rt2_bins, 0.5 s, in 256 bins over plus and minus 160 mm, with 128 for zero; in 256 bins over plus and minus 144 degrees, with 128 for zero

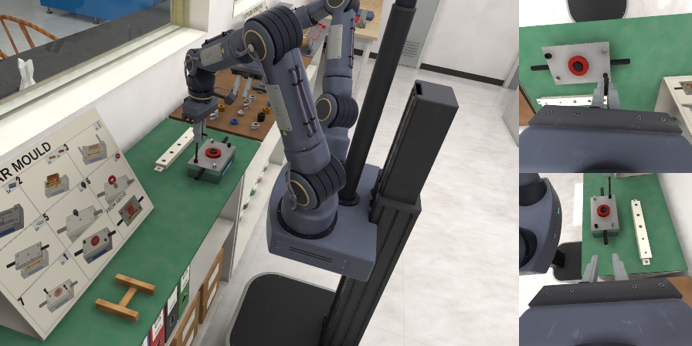R 393 -253 167, 0 70 -71, 100 0 0, 25. L 416 43 140, -1 0 -100, 16 99 -1, 6. Base. Camera 45 984 724, 16 -81 -56, -95 -27 13

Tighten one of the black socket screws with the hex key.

0 128 128 128 128 128 128 197 130 123 129 128 128 184 255 128 128 128
